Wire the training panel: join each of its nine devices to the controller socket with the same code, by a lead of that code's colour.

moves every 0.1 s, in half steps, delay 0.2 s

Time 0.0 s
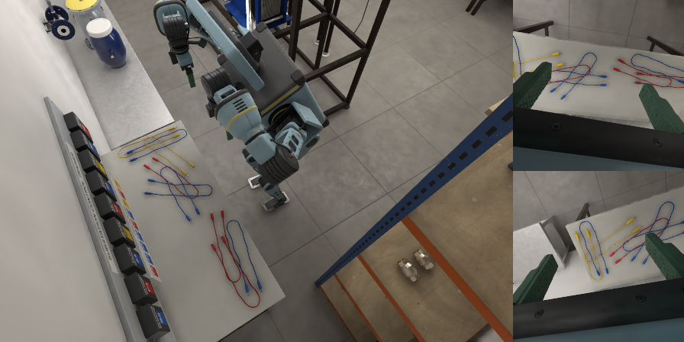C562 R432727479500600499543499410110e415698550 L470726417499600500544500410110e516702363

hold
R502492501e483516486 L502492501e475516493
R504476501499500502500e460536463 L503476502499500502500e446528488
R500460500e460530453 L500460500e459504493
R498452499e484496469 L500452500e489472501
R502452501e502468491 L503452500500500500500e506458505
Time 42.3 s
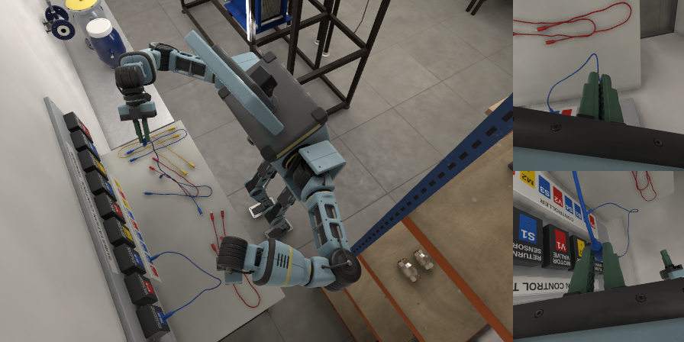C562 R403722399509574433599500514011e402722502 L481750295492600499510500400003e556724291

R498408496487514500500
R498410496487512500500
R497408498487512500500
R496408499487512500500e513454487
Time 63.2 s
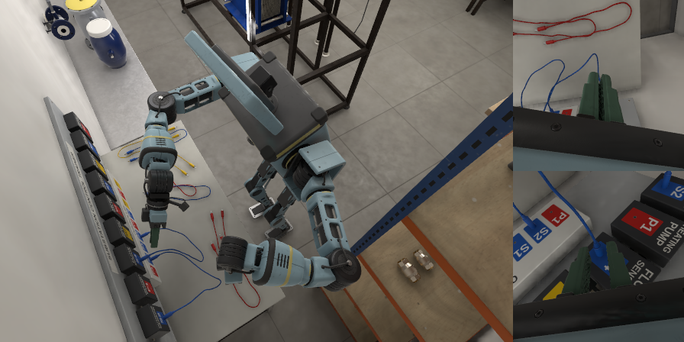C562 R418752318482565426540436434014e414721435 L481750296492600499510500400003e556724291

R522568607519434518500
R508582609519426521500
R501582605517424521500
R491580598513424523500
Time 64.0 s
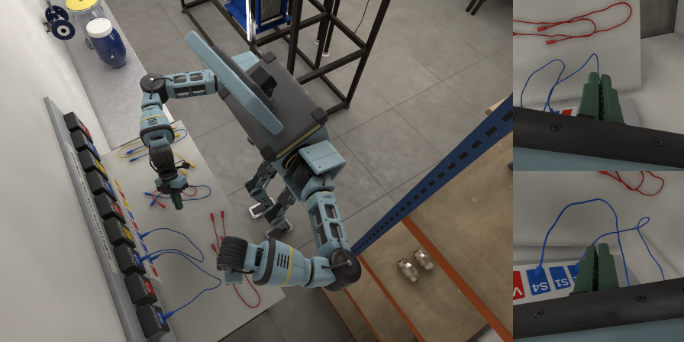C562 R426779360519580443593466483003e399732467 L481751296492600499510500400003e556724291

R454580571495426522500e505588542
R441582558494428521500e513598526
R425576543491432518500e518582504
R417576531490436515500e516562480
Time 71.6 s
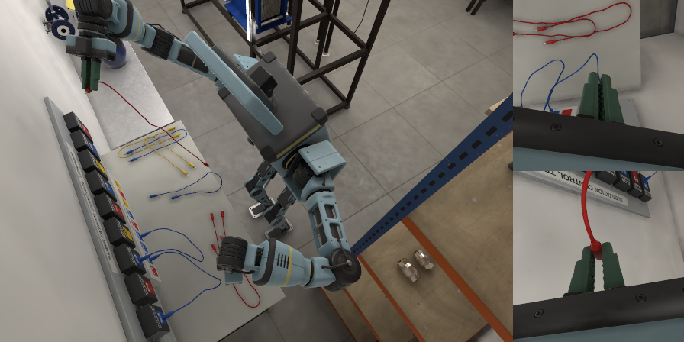C562 R387659398487561422599500484011e412689481 L481751295492600499510500400003e556724291

R471578523
R477576520503500500500e478552544
R481560518503500500500e487536536
R490538510e492522519
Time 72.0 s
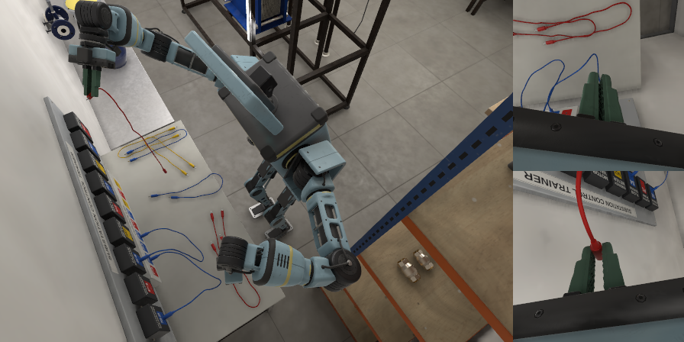C562 R381672403487562422599500483011e407698488 L481751296492600499510500400003e556724291

R498522503e495512509
R500512500e498506506
R500512500501498498500e499504504
R500510500
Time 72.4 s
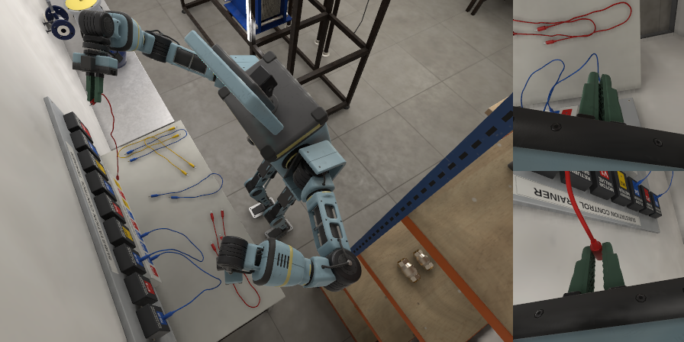C562 R379679405487562423599501483011e405704494 L481750296492600499510500400003e556724291

R499512502
R500524500502502501500
R500542500503504500500
R499572494506510499500
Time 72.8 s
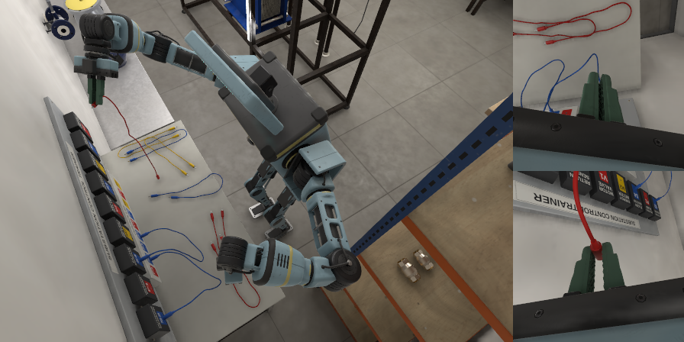C562 R379682405488563423599500484011e405705495 L481751296492600499510500400003e556724291

R500598487508516496500
R504616472514522496500
R511624457518526494500e492524494
R519624447518526494500e492514478
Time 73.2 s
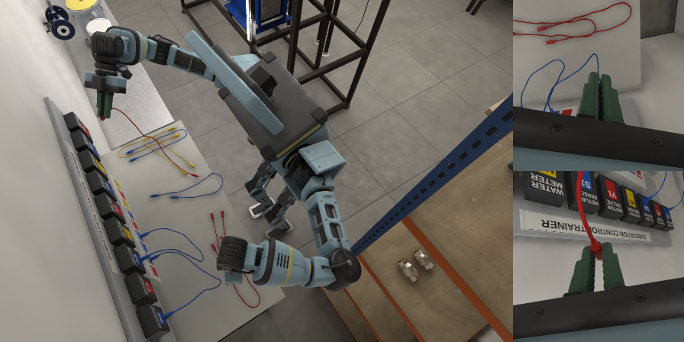C562 R379699403481567428597500475011e403712499 L481751296492600499510500400003e556724291

R526620444518526494500
R535620446516528492500
R541618448512528494500
R547616450509528495500
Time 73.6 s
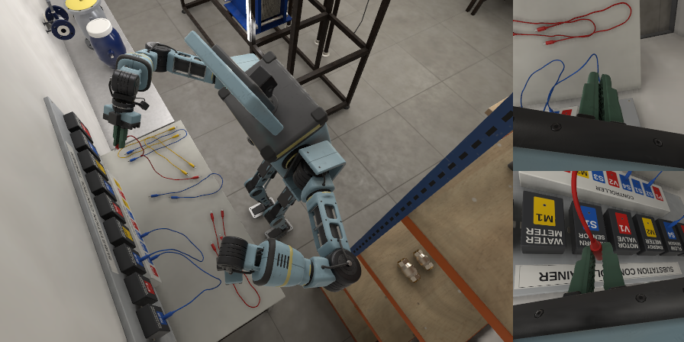C562 R382723393473575440591500458011e401717495 L481751296492600499510500400003e556724291

R553614453507528495500e493522438
R558614456504528495500e496524438
R562612460504526495500
R566612465504526495500
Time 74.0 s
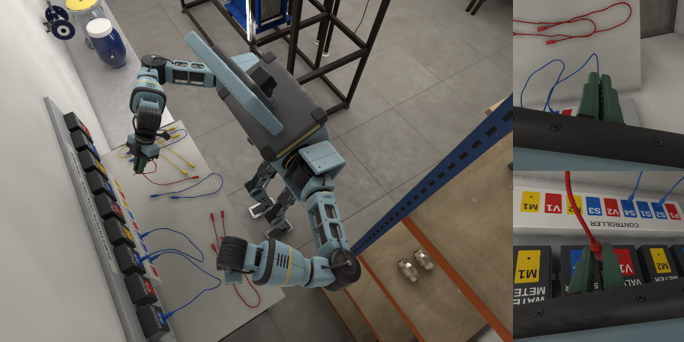C562 R392748383464581453580501440011e399722483 L481751296492600499510500400003e556724291

R566612471504528495500
R562612473502526497500e511548425
R552610473502526497500e516550428
R525600471502522497500e517550440
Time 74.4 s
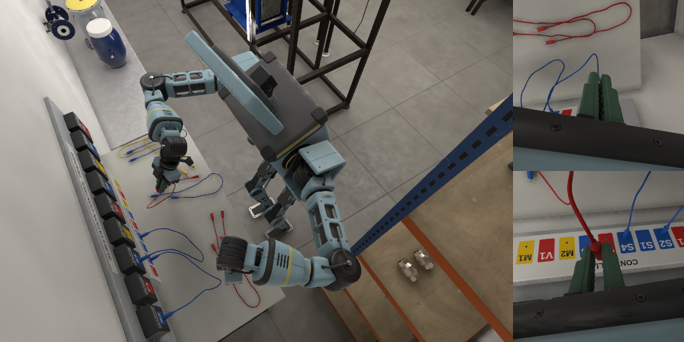C562 R407775374457583464565501424011e399731467 L481751296492600499510500400003e556724291

R493586467501518498500e516548454
R451568456498512499500e514538470
R423556449498506499500e511528476
R415540450e510520477
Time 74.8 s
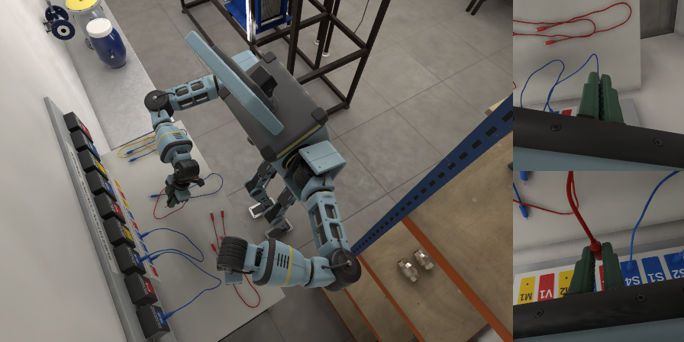C562 R411793368454584472553501415011e403741454 L481751295492600499510500400003e556724291

R424530457e510516477
R444514468
R465504480
R482498491
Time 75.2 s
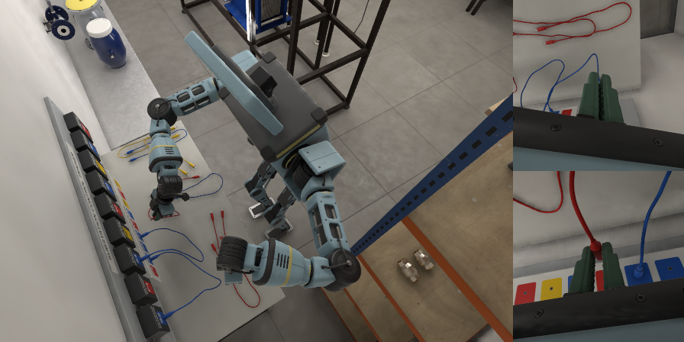C562 R393804357454584473551500414011e405746448 L481750295492600499510500400003e556724291

R492498497
hold
hold
R492490497499502504500
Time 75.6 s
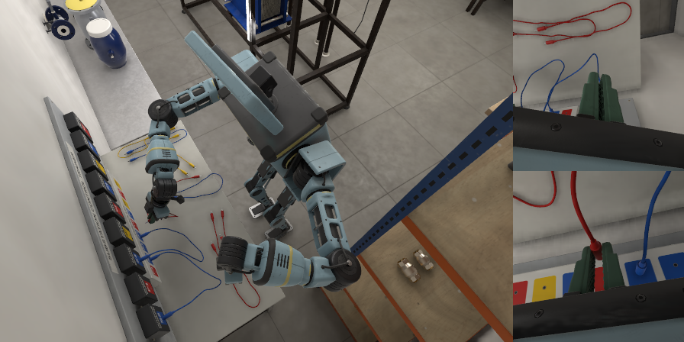C562 R390804355454584472551500414011e406747447 L481751296492600499510500400003e556724291

R483482492498502506500
R479482488496502505500
R478486485496502505500
R480492487
R480496487
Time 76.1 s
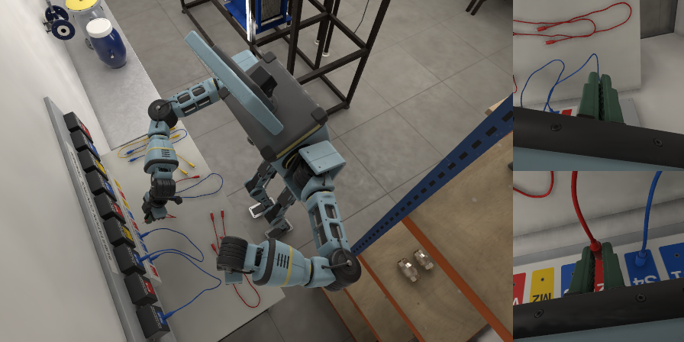C562 R387801354451582472550500413011e406746446 L481751296492600499510500400003e556724291

R482498491
R486500492
R488500493
R485498490
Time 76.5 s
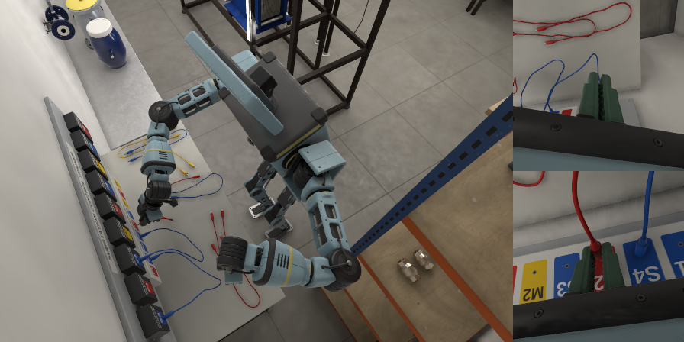C562 R384800351450582471550500413011e407746444 L481751296492600499510500400003e556724291

R485498490
R482498491
R480498489
R477498487
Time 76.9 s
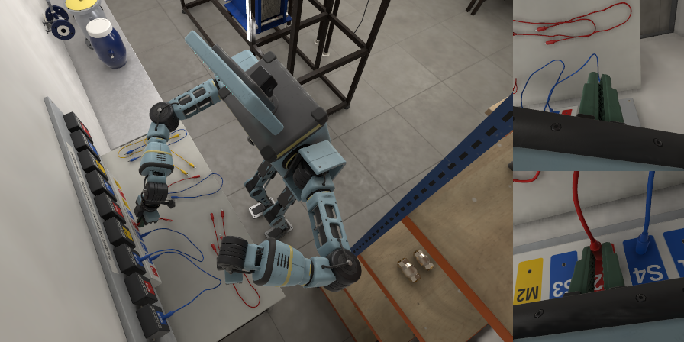C562 R381800350450582472550500413011e408746442 L481750296492600499510500400003e556724291

R479498488
hold
hold
R491498495e499492502
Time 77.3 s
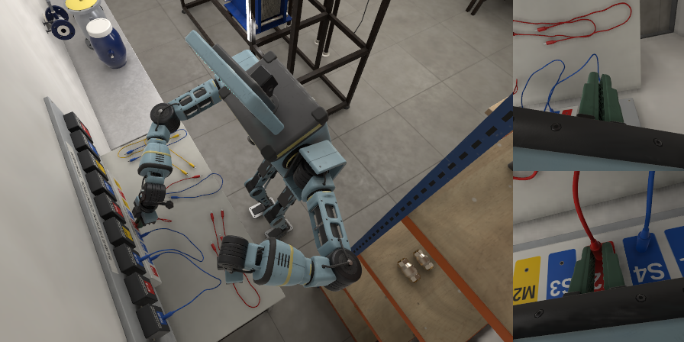C562 R380800349451583473550501413011e409746441 L481750296492600499510500400003e556724291

R496498499498500503512
hold
hold
R501500496
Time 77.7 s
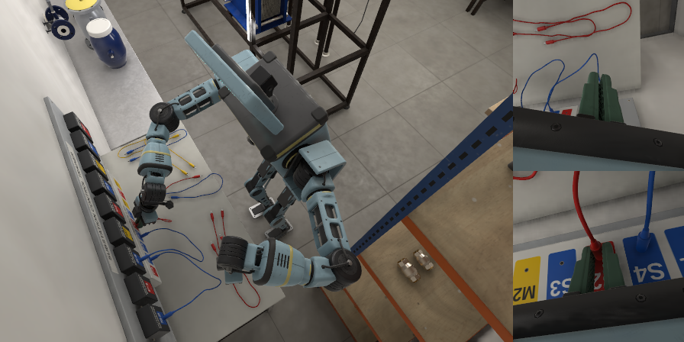C562 R380800349451583472550500413011e409745441 L481750296492600499510500400003e556724291

hold
R506494499
R512484504
R524470514
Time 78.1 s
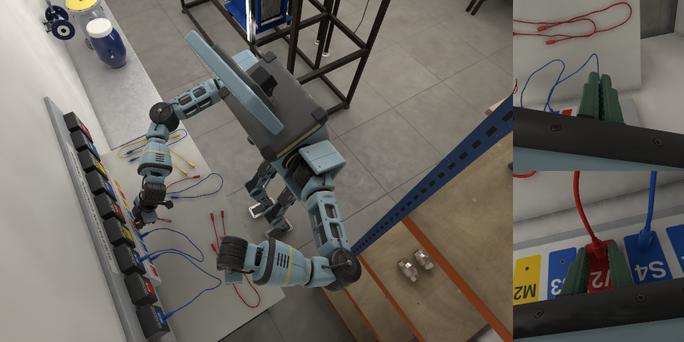C562 R380800349450582472550500413023e409745442 L481751296492600499510500400003e556724291

R543462526
R572464544e480476535
R595472560500496500483e478480544
R599488571501480498500e474490561
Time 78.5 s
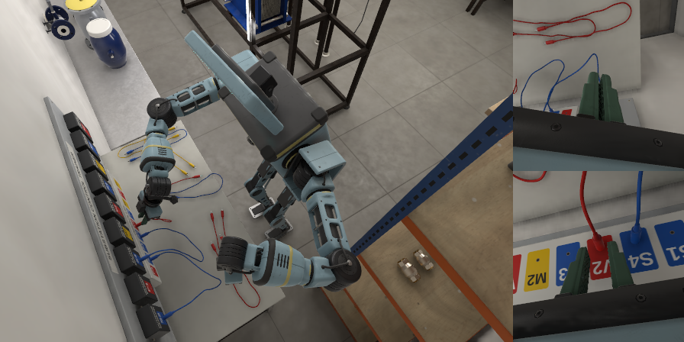C562 R387793353450582471550500413023e407742445 L481751296492600499510500400003e556724291

R588500572501460498500e473496578
R567514563501438498500e474500594
R547518550501422498500e478500602
R532522546504416498500e485500603
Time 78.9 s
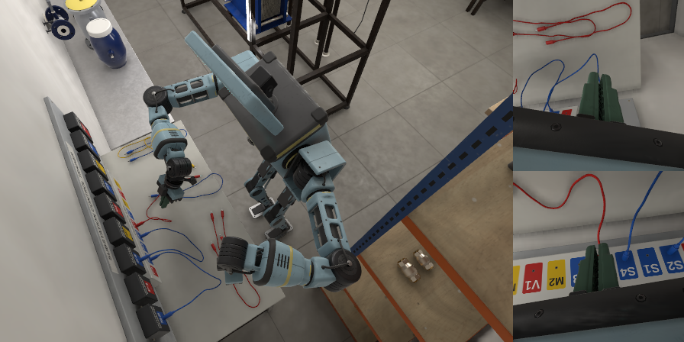C562 R406791368457582462567500425003e401740458 L481750296492600499510500400003e556724291

R524522544504414498500e493498596
R519520541501422498500e497486577
R514524537501430498500e500482558
R510520536501434498500
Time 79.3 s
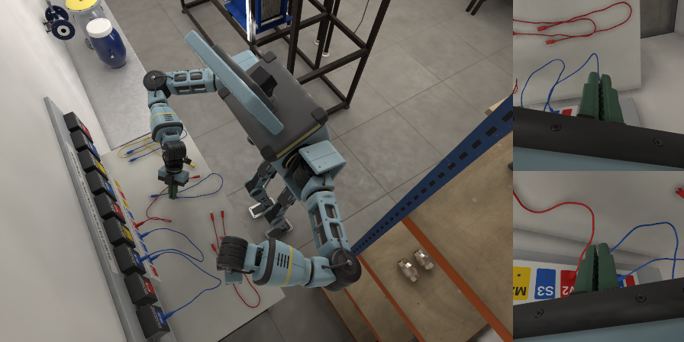C562 R413796377487583446597501477003e398739479 L481750296492600499510500400003e556724291

R507518536500438500500
R509522537502438501500
R509522537502436501500
R509522540502434501500e505544517
